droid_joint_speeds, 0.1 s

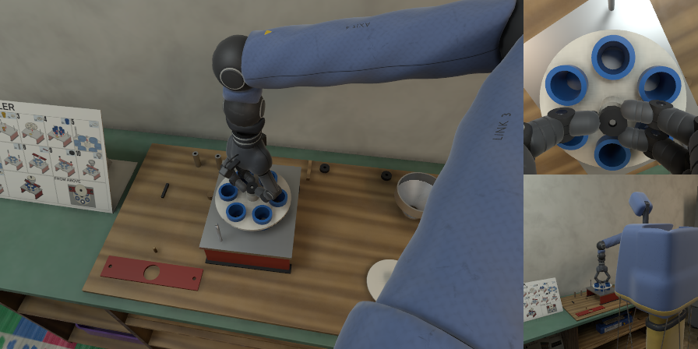R joints 99 35 -111 116 -73 1 119, 660 -143 170, -2 0 -100, 64 77 -1, 19, tips 0 -22 158, 15 19 159, -15 19 160. Torso joints 834. Camera 141 -215 907, 61 6 -79, 4 -100 -4

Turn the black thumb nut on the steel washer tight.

[-0.12, 0.00, 0.16, -0.03, -0.17, -0.01, 1.79, 0.98, 0.000, 0.000, 0.000, 0.000, 0.000, 0.000, 0.000, 0.000, 0.000, 0.000]
